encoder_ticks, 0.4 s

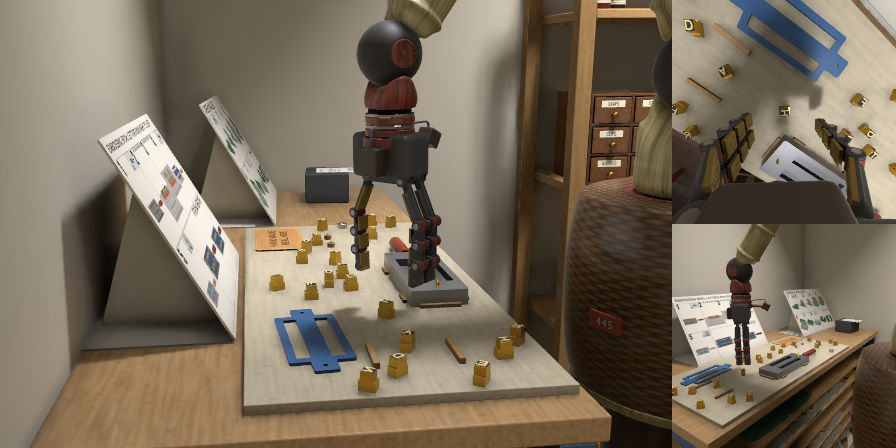R joints 7 15 31 97 0 37 -24, 557 -67 924, -2 0 -100, 29 -96 -1, 90. Torso joints 240. Base. Camera 1088 713 1197, -48 -85 -22, -87 50 -1
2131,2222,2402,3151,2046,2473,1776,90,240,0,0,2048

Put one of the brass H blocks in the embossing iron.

2129,2237,2406,3140,2051,2456,1756,31,240,0,0,2048
